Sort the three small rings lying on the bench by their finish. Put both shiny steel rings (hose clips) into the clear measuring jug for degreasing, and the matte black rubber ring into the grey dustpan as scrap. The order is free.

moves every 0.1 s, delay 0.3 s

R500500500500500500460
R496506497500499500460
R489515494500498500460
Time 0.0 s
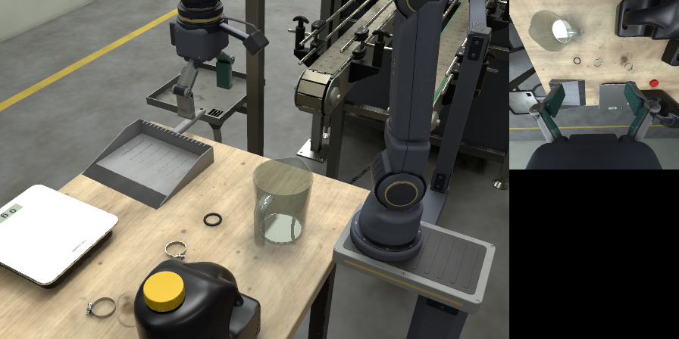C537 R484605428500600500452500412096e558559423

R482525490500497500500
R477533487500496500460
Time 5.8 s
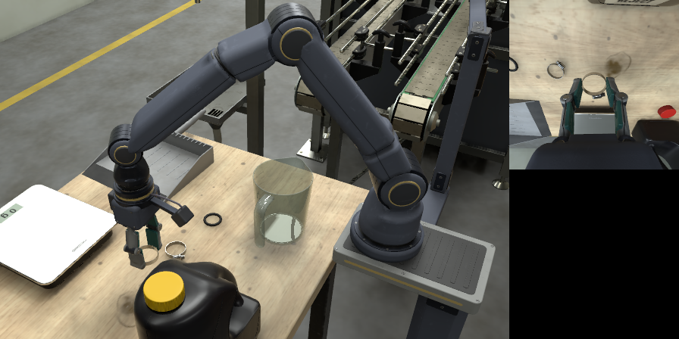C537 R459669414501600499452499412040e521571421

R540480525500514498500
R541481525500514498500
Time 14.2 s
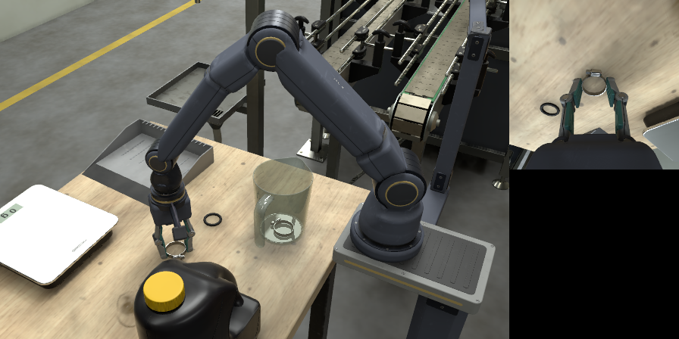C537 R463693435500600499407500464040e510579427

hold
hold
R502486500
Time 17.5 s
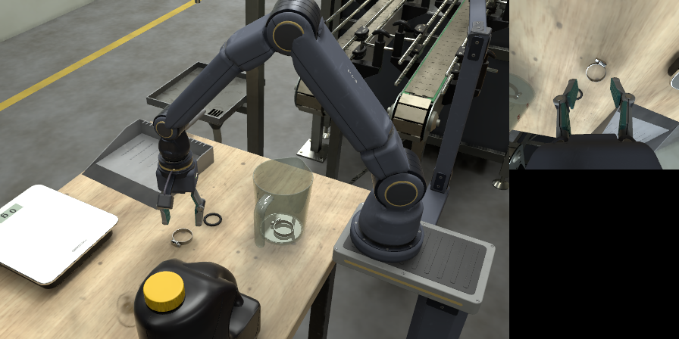C537 R466683445500600500400500507055e516575428

R500510500
R500503500
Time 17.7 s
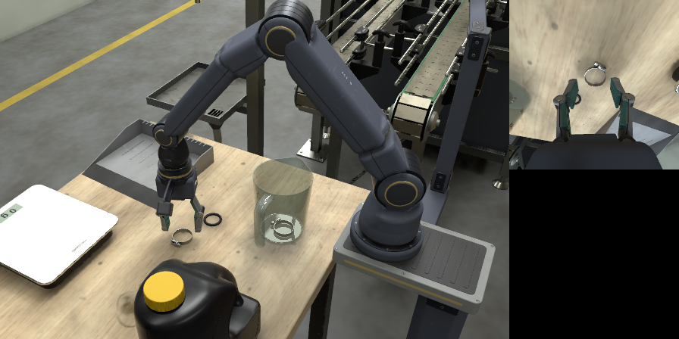C537 R465689445500600500400500507055e512578428

hold
R500500500500500500479
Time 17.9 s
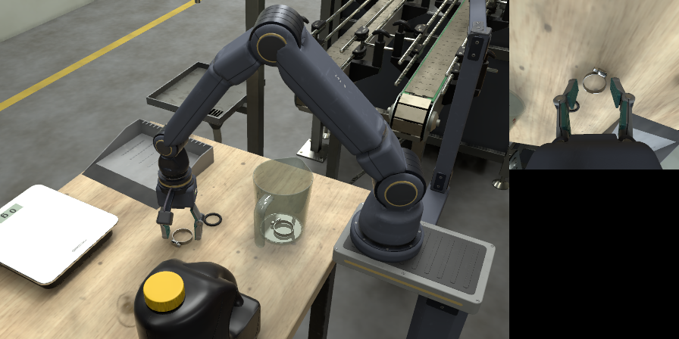C537 R465693445500600500400500507055e511579429

hold
hold
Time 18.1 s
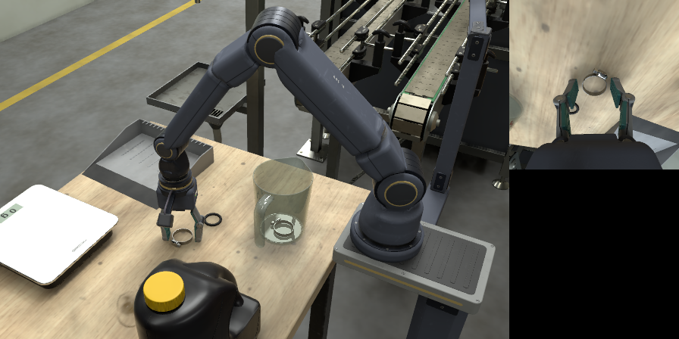C537 R465693445500600500400500507055e511579429

hold
hold
hold
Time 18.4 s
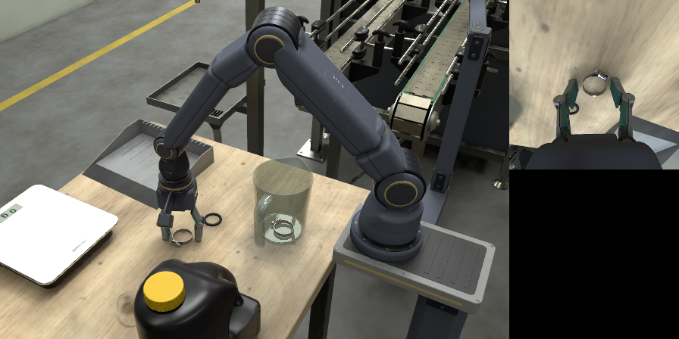C537 R465693445500600500400500507054e511579429

hold
hold
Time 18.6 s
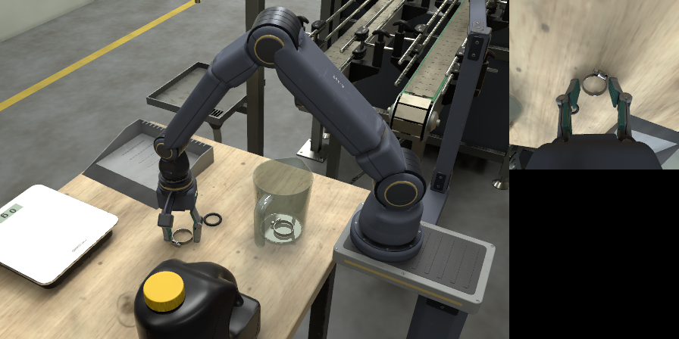C537 R465693445500600500400500507042e511579429

hold
R500500500501500500490
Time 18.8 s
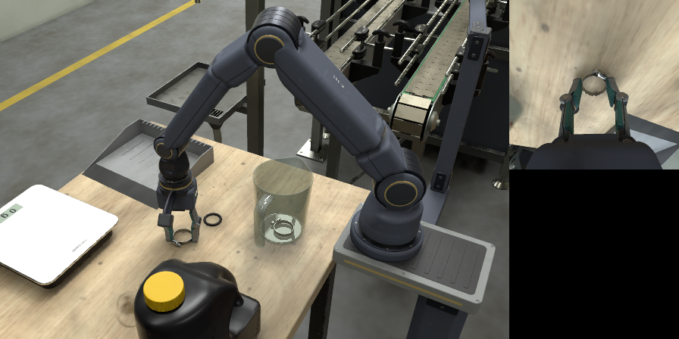C537 R465693445500600500400500507041e511579429

hold
hold
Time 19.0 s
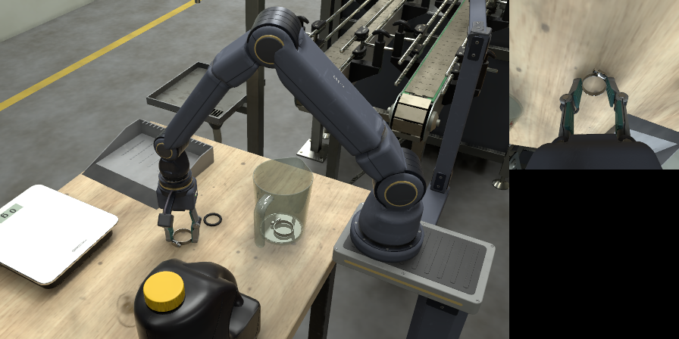C537 R465693445500600500400500507041e511579429

hold
hold
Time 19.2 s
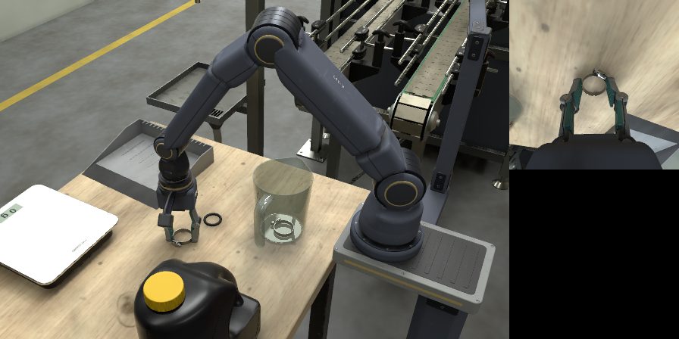C537 R465693445500600500400500507041e511579428

hold
hold
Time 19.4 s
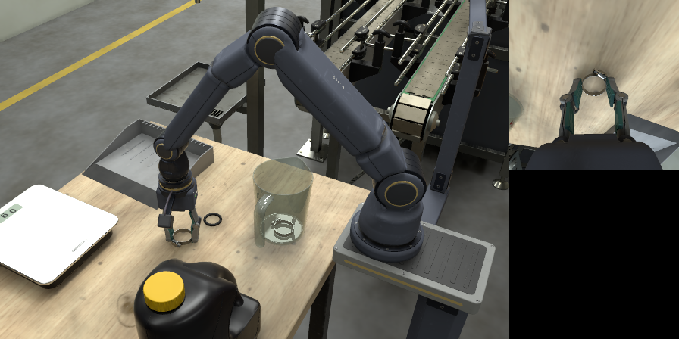C537 R465693445500600500400500507041e511579428

R501487500499499500500
R502472500499498500500
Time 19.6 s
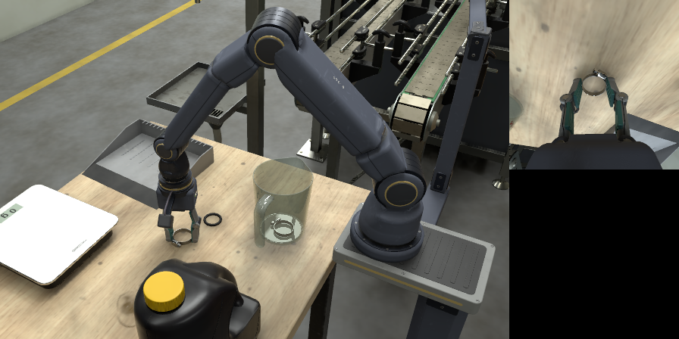C537 R465693445500600500400500507040e511579428

R506460501500495499500
R512454501500492499500
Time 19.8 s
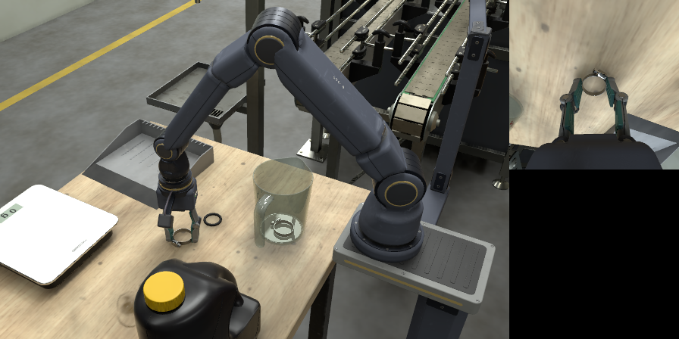C537 R465692445500600500400500507040e512578428

R520454502499492499500
R526456503499492498500
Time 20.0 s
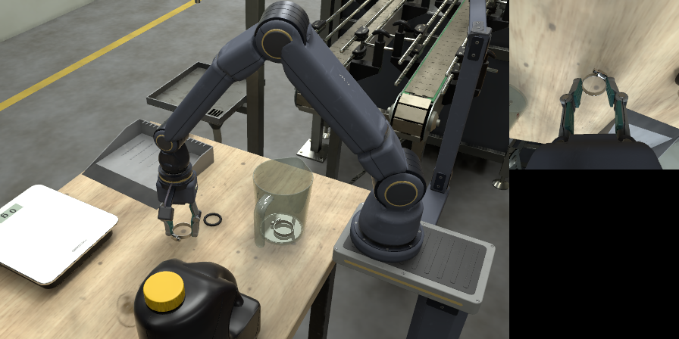C537 R466685445500600500400500504040e518573428

R532459504499491498500
R537463504499491498500
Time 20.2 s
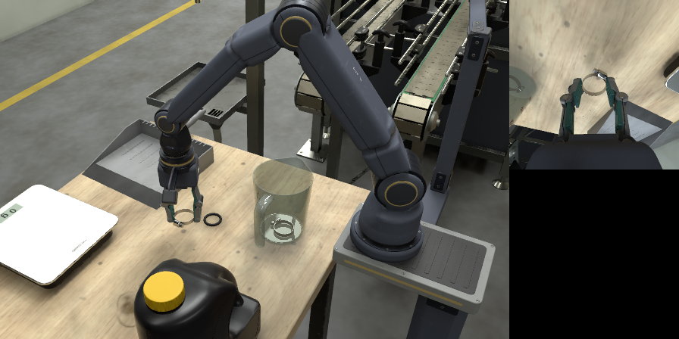C537 R469674445500600500400500498040e526568427

R541468505499491498500
R545473506499491497500
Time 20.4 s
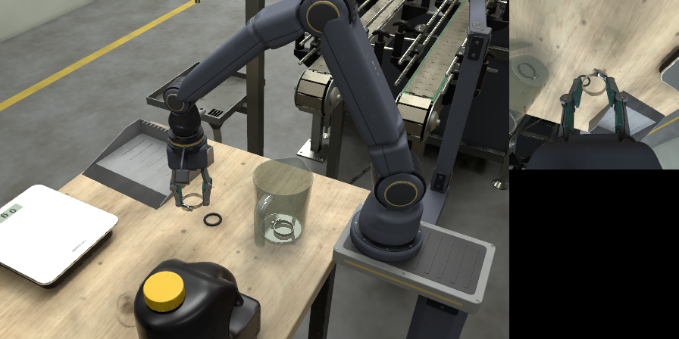C537 R476664446501600499400501491040e536564427

R549480506499491497500
R551488506498491498500
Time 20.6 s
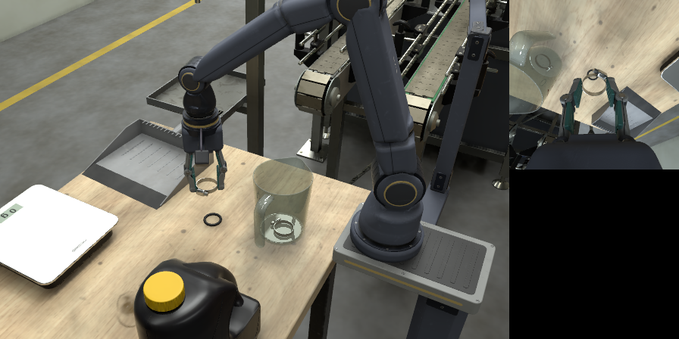C537 R484656447502600498401501484040e547561426

R548497505499492498500
R542504504499493498500
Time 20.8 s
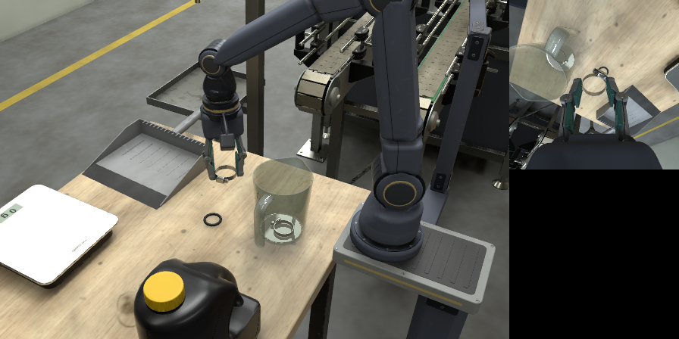C537 R494651448503600498403503478040e557559425

R532508504499494498500
R521510503
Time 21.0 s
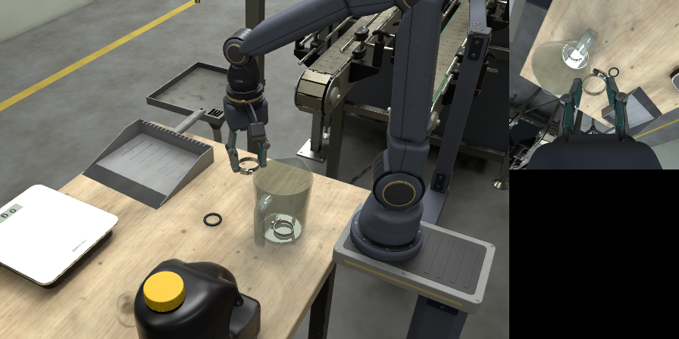C537 R506649449504600497404503471040e567559424

R511506501500498499500
R503502500
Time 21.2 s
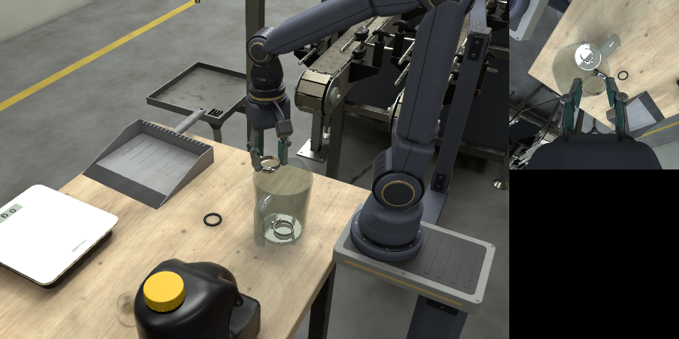C537 R514650450505600496406503466040e572559423

hold
hold
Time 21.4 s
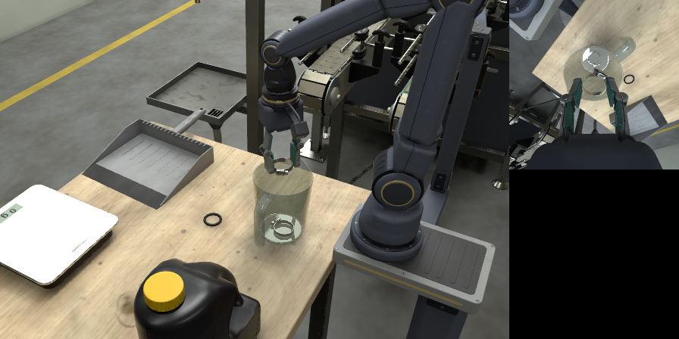C537 R518652451506600496407504465040e573559423

hold
hold
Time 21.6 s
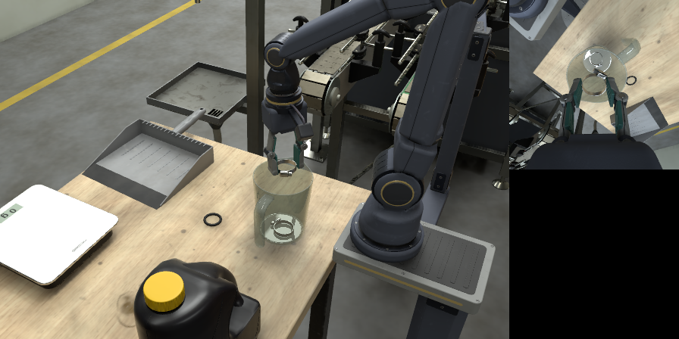C537 R518652451506600496407504464040e573559423

hold
R500511500
R500523500
R501533500
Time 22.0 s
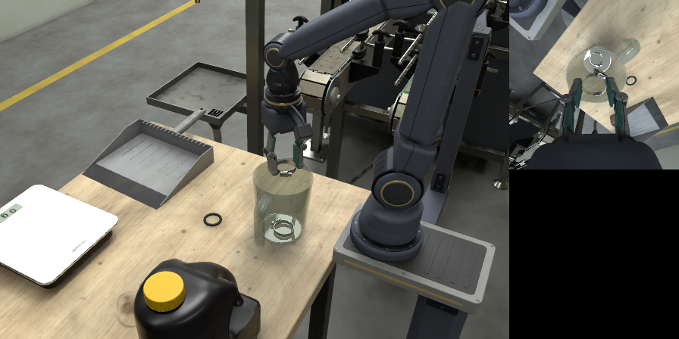C537 R518652451506600496407504464040e573559423

R501538500
R500540500
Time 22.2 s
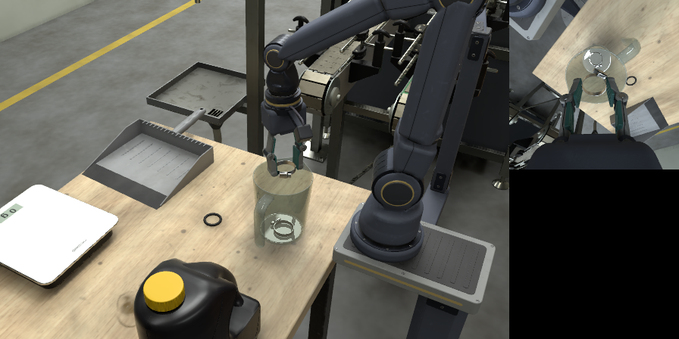C537 R518656451506600496407504464040e569559424

R500540500
R500537500
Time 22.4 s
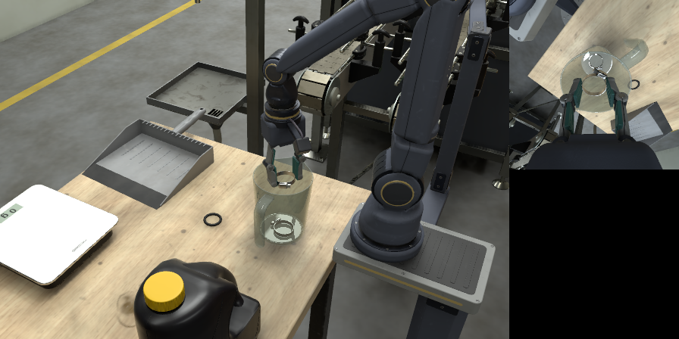C537 R518664451506600496407505464040e562559425

R500532500
R500525500
